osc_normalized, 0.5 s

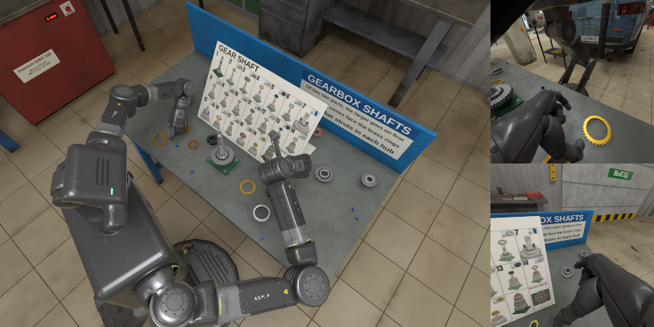R 549 -21 1056, 21 45 -87, 90 -43 0, 69, tips 15 -10 124, 15 104 124, 6 44 74, -10 40 66, -21 39 59. L 289 515 836, -47 19 -86, 39 92 0, 41, tips 15 -8 118, 15 -86 119, 6 -44 74, -10 -40 66, -21 -39 60. Base. Camera 124 -353 1924, 28 42 -86, 82 -57 -1

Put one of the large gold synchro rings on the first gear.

[0.000, 0.000, 0.000, 0.000, 0.000, 0.000, -0.43, 0.000, 0.000, 0.000, 0.000, 0.000, 0.000, 0.000, 0.000, 0.000, 0.000, 0.000, 0.000, 0.000, 0.000, 0.000, -0.129, 0.110, -0.012, -0.002, 0.005, -0.275, 0.13, 0.000, 0.000, 0.000, 0.000, 0.000, 0.000, 0.000, 0.000, 0.000, 0.000, 0.000, 0.000, 0.000, 0.000, 0.000, 0.000, 0.000, 0.000]
